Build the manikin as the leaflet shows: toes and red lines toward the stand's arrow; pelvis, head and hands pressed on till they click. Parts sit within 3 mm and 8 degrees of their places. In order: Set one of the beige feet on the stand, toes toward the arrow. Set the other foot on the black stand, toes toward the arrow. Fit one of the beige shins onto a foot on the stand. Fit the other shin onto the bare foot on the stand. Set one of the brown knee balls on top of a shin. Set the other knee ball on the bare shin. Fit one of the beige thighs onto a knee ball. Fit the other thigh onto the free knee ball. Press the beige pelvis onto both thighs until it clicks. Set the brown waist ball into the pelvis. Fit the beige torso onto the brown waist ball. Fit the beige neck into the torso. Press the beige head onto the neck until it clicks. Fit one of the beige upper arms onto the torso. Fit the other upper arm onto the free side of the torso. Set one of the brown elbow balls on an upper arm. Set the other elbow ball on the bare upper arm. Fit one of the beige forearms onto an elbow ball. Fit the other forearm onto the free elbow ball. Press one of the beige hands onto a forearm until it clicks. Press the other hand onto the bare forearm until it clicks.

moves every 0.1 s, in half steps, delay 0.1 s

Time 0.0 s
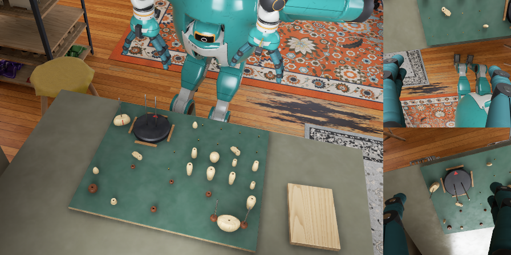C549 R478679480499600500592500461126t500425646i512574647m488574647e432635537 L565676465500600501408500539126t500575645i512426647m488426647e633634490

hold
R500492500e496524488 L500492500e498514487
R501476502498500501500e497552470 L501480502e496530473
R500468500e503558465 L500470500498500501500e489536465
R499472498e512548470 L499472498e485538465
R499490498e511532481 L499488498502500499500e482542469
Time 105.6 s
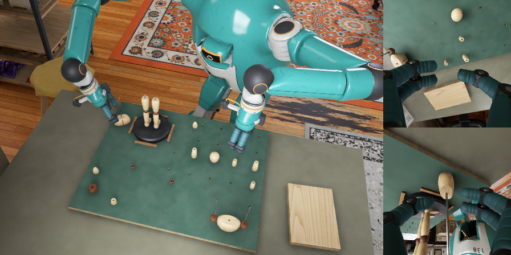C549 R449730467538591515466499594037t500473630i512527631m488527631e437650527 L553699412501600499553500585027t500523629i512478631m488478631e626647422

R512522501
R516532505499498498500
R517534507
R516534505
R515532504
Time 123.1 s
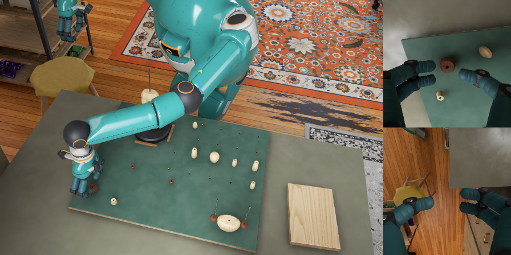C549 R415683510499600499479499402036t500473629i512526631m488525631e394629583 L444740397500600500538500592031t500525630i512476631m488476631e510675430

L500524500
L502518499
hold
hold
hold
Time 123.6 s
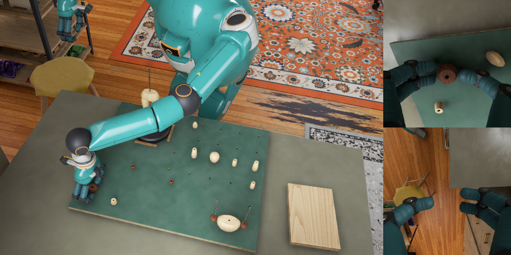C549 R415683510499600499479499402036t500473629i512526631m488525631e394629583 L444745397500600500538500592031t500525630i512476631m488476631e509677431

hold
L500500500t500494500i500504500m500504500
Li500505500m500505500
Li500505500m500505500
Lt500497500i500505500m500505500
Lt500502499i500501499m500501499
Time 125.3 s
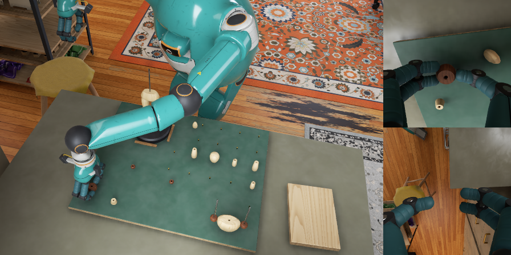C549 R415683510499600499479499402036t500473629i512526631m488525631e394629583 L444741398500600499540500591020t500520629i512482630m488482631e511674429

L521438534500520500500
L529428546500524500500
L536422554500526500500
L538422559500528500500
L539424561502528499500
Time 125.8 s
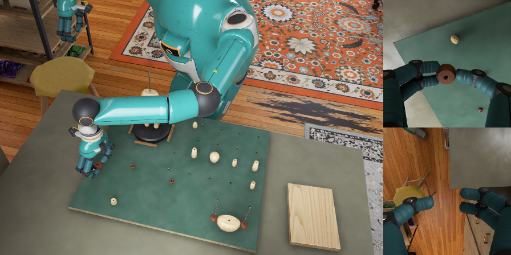C549 R415683510499600499479499402036t500473629i512526631m488525631e394629583 L451722409499600498559502581020t500520629i512482630m488482631e526665422

L539424561502528499500
L540424563502530499500
L540426563502530499500
L540428563500530500500
L541428565500530500500
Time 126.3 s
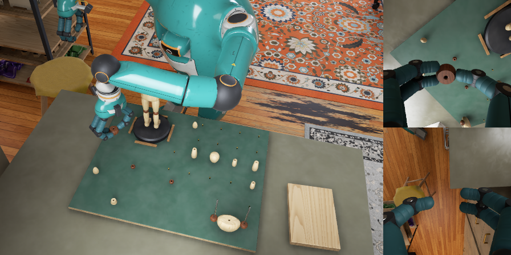C549 R415683510499600499479499402036t500473629i512526631m488525631e394629583 L462701426499600499579502561020t500520629i512482630m488482631e536656419

L542426566502530499500e526452503
L542430566502528499500e523442506
L542430566501528497500e521446510
L543434568501530497500e519448511
L541436569500530500500e515452513
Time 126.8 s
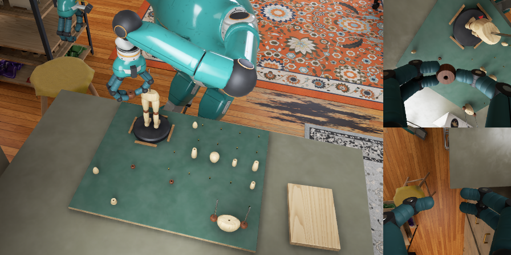C549 R415683510499600499479499402036t500473629i512526631m488525631e394629583 L474682444498600498593502537020t500520629i512482630m488482631e543642421

L538446564500526500500e510464511
L535460556502524499500e506474508
L524482539502518499500
L513502522500514500500
L506508508
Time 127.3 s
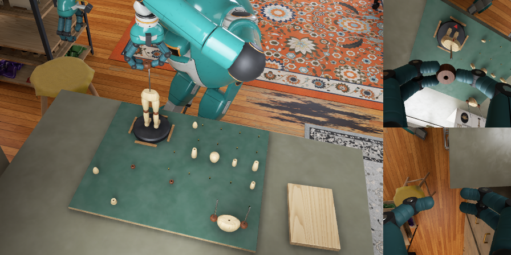C549 R415683510499600499479499402036t500473629i512526631m488525631e395629583 L483671459497600499599503516020t500520629i512482630m488482631e545636423

L501502502502502499500
Lm500505498
hold
hold
L499502503
L500504504499500498500
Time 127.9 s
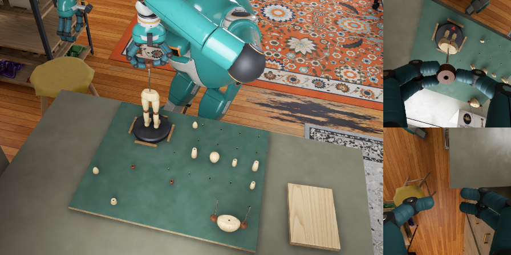C549 R415683510499600499479499402036t500473629i512526631m488525631e395629583 L483672459498600499599502513020t500520629i512482630m488482631e545636423

L500508504501500497500
L498510505
L497510504
L499508503
L500506500
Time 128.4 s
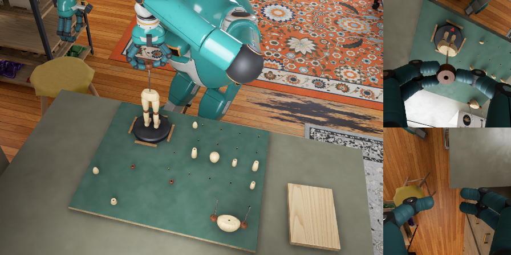C549 R415683510499600499479499402036t500473629i512526631m488525631e395629583 L483674460499600500599501513020t500520629i512482630m488482631e544637422

L500506500
L500508500
L500508500
L500508500
L500510500
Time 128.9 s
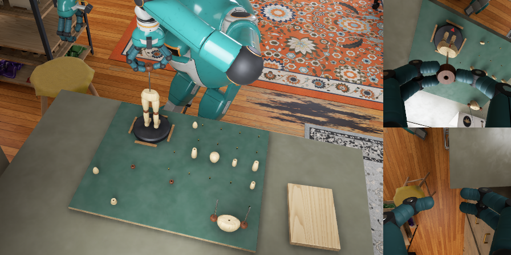C549 R415683510499600499479499402036t500473629i512526631m488525631e395629583 L483676461499600500599501513020t500520629i512482630m488482630e544638422

hold
hold
hold
L500506500
L500520500
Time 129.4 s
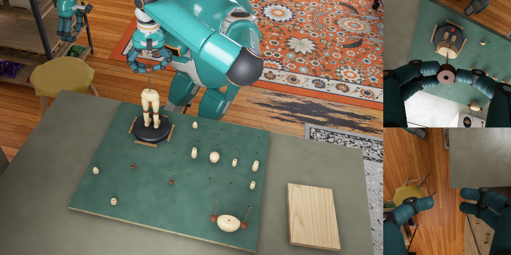C549 R415683510499600499479499402036t500473629i512526631m488525631e395629583 L483678461499600500599501513020t500520629i512482630m488482630e544639422

L500538500
L500552500
L500558500
L500556500
L500548500
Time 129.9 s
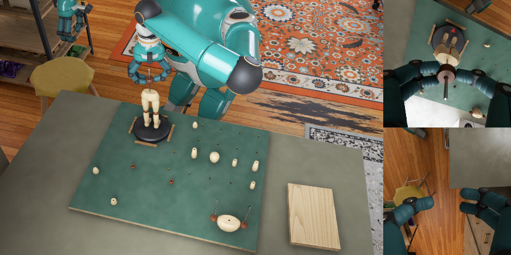C549 R415683510499600499479499402036t500473629i512526631m488525631e394629583 L483691461499600500599501513020t500520629i512482630m488482630e545645420

L500536500
L502522499
L500510500
L500502500
hold
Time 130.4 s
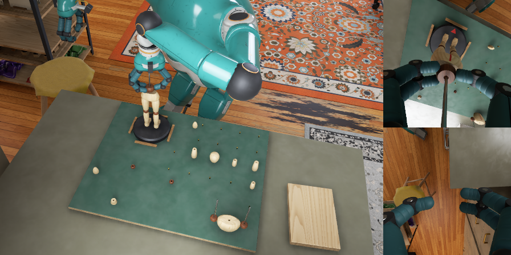C549 R415683510499600499479499402036t500473629i512526631m488525631e395629583 L483697461499600500599501513020t500520629i512482630m488482630e545648419

hold
Lt500498499m500502499
L500496500t500499500i500501500m500501500
L500490500t500501500i500499500m500499500
L500482500t500503500i500497500m500497500
L500466500t500504500i500496500m500496500
L500450500t500507500i500493500m500492500
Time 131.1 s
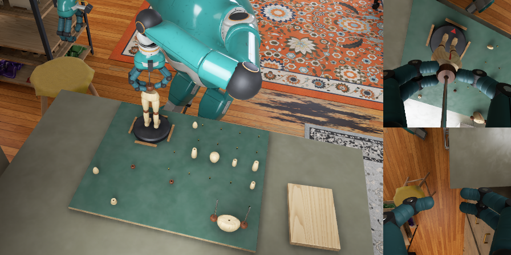C549 R415683510499600499479499402036t500473629i512526631m488525631e395629583 L483694461499600500599501513025t500522630i512480630m488480631e545646420

L500438500t500509500i500490500m500490500
L500430500
L505420491499494498500e502458513
L514420479497488499500e520446517
L534446452496480500500e559460511
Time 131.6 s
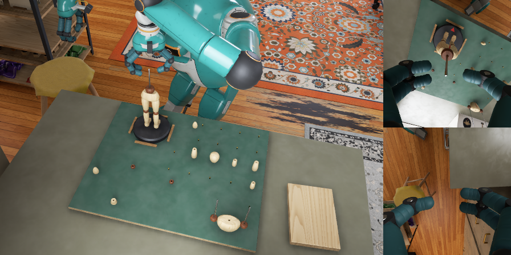C549 R415683510499600499479499402036t500473629i512526631m488525631e394629583 L484677460499600499599501515044t500531630i512470630m488470631e545639422

L554474424496474502500e585488505
L563494411496472502500e590510502
L563504411496474502500e586514507
L563508411496474500500e586514511
L562510413494474501500
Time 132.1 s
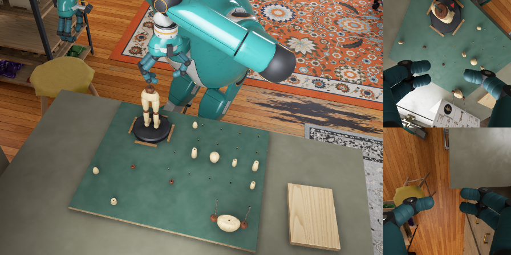C549 R415683510499600499479499402036t500473629i512526631m488525631e394629583 L499670438498600496592503539045t500532630i512470630m488469631e570637424

L562514413495472503500
L559516413495472503500
L561518412495472503500
L560520414495474503500
L561524416495474503500
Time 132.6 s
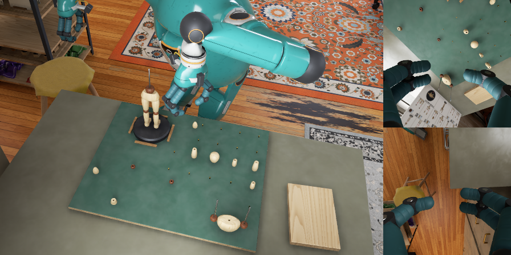C549 R415683510499600499479499402036t500473629i512526631m488525631e394629583 L516674413498600491578507562045t500532630i512470630m488469631e588641430

L559530417496472504500
L558534415496472504500
L558538418493472504500
L555544422493470504500
L552552425494470505500
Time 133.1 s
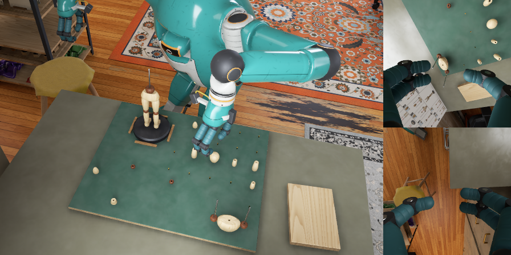C549 R415683510499600499479499402036t500473629i512526631m488525631e394629583 L531682392497599487561512578045t500532630i512470630m488469631e596642434

L547562432494472505500
L541574439494472505500
L531586454496474506500
L522596469496476506500
L512596483496480504500
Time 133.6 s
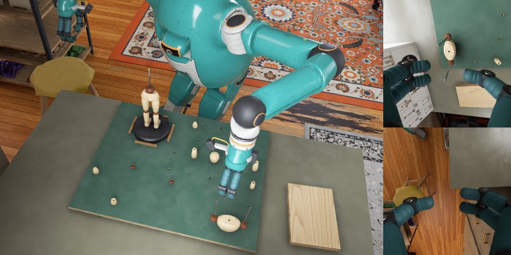C549 R415683510499600499479499402036t500473629i512526631m488525631e394629583 L543701374497598482537518591045t500532630i512470630m488469631e599644436

L505586493496484504500
L501570497497488504500
L500552500499492503500
L500526500
hold
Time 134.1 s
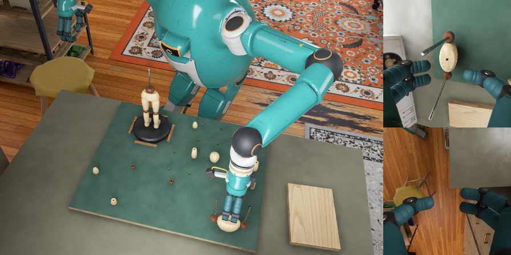C549 R415683510499600499479499402036t500473629i512526631m488525631e394629583 L545723372497598479523521595045t500532630i512470630m488469631e599647434

hold
L499512498
L500526496498498501500
L501538493
L500544491
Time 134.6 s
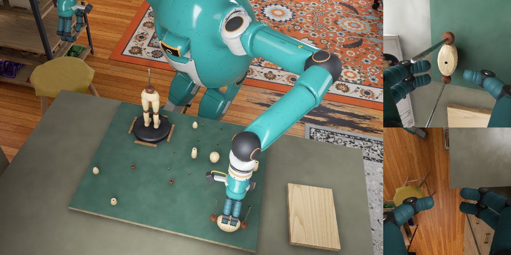C549 R415683510499600499479499402036t500473629i512526631m488525631e394629583 L545726371496597478522522595045t500532630i512470630m488469631e598647434

L497546490501500502500
L498540492
L499530494e489506492
L500520496e490500494
L498508496
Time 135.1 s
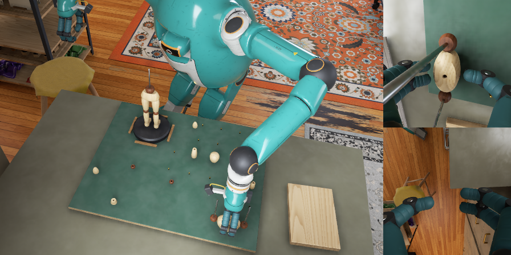C549 R415683510499600499479499402036t500473629i512526631m488525631e394629583 L545738369496598478522522595045t500532630i512470630m488469631e595651430

hold
hold
hold
Lt500493500i500505500m500505500
hold
Li500505500m500505500
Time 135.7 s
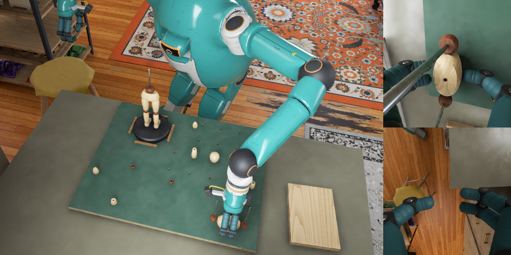C549 R415683510499600499479499402036t500473629i512526631m488525631e394629583 L545738368496598478522522595037t500527630i512473630m488473631e594651430

Lt500502500i500505500m500505500
Lt500502499i500501500m500501499
Lt500499498m500501499
Lt500495498i500501499m500501499
Li500502499m500502499
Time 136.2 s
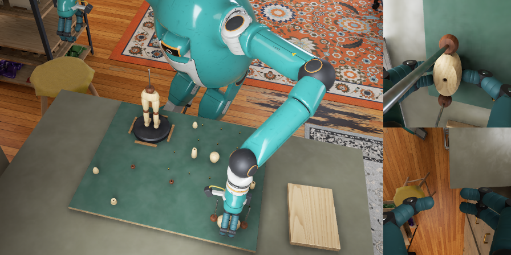C549 R415683510499600499479499402036t500473629i512526631m488525631e394629583 L545738368496598478522522595035t500527629i512475630m488475630e594651430

Lt500495499i500504499m500504499
hold
hold
L500496500i500504499m500504499
L500488500
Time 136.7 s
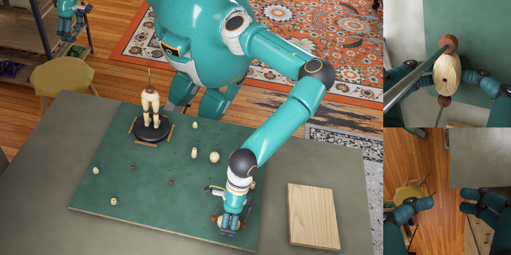C549 R415683510499600499479499402036t500473629i512526631m488525631e394629583 L545738368496598478522522595034t500526629i512476630m488475630e594651430

L498474501
L495462507
L485450523
L475442539
L464436554
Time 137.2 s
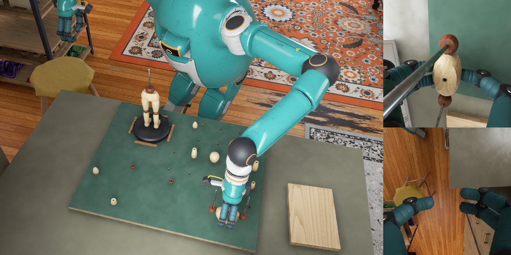C549 R415683510499600499479499402036t500473629i512526631m488525631e394629583 L542727373495597478522523595033t500527629i512476630m488476630e597647433

L457434566
L452434570
L451436573
L448438575
L450440574
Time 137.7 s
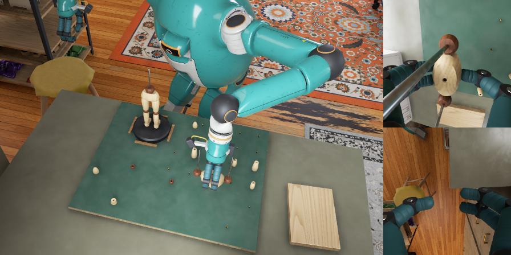C549 R415683510499600499479499402036t500473629i512526631m488525631e394629583 L529709393495597478521523595033t500527629i512476630m488476630e599644435

L448442575
L449442577
L449444577
L449444577
L448444575502498499500e448490472
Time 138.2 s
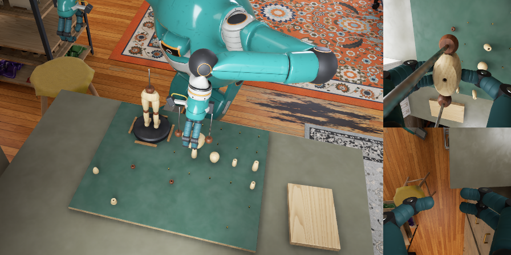C549 R415683510499600499479499402036t500473629i512526631m488525631e394629583 L514693414495597478521523595033t500527629i512476630m488476630e591643430

L448444575
L449444577
L449446577
L447446578500500500500
L448448579e410468489
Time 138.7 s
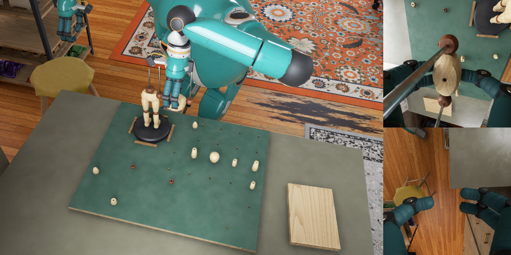C549 R415683510499600499479499402036t500473629i512526631m488525631e394629583 L500677435496597478520523595033t500527629i512476630m488476630e570638424

L448452579e411460500
L447454578e417446512
L451462573e429438524
L457470566e439446526
L468490547e454472516
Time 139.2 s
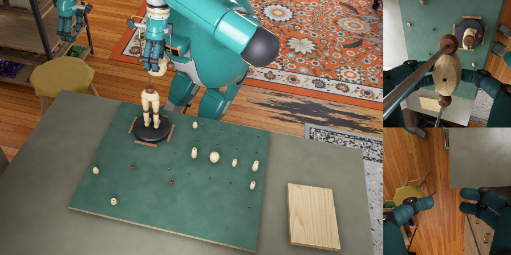C549 R415683510499600499479499402036t500473629i512526631m488525631e394629583 L486666456496597477520523595033t500527629i512476630m488476630e549624428

L478504529
L491506513
L497502504
hold
L500500500
hold
